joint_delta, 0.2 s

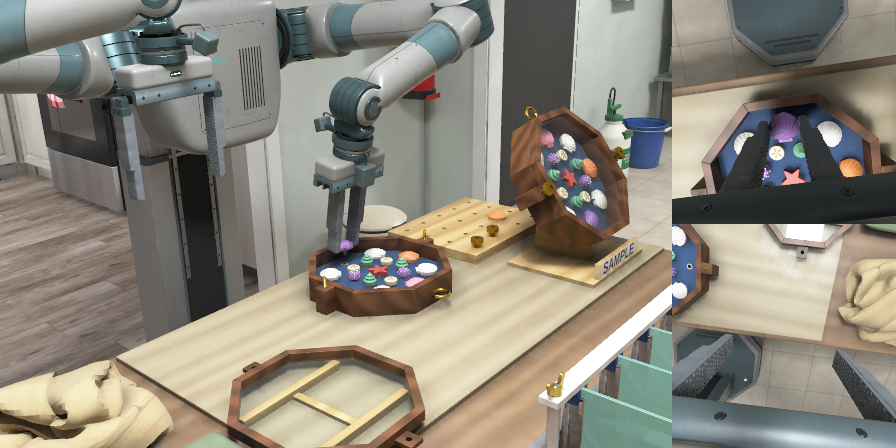R joints 112 69 -93 122 -74 101 -126, 463 -381 266, 0 0 -100, 0 -100 0, 128. L joints 97 7 -108 102 -76 71 90, 472 -60 72, -17 0 -98, -1 100 0, 37. Torso joints 651. Base. Camera 1359 -962 566, -66 66 -34, 72 69 -5

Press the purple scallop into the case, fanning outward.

L488498491496488491508490 B500500500
